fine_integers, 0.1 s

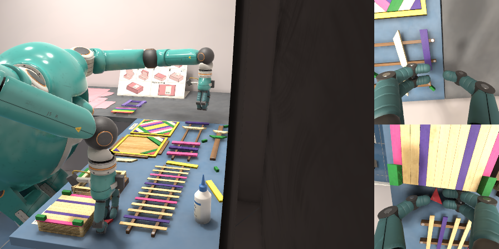R 333 -442 800, -4 1 -100, 2 100 0, 21, tips 0 -20 129, 12 18 131, -12 18 131. L 606 253 873, -1 1 -100, 32 95 1, 21, tips 0 20 130, 12 -18 131, -12 -18 130. Base. Camera 522 -1040 1272, 1 94 -34, 100 -1 0
33250,-44168,79988,-310,-31017,-78,2091,0,-1968,12940,1152,1840,13071,-1151,1827,13052,60628,25273,87253,-5158,-30918,-103,2074,0,1961,12994,1152,-1818,13068,-1151,-1829,13041,0,0,0

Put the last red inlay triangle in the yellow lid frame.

33240,-44165,79989,-307,-31016,-75,1210,0,-1418,12940,1152,1390,13071,-1152,1377,13052,60628,25270,87251,-5157,-30918,-103,2035,0,2004,12994,1152,-1829,13060,-1151,-1783,13021,-13,-11,0
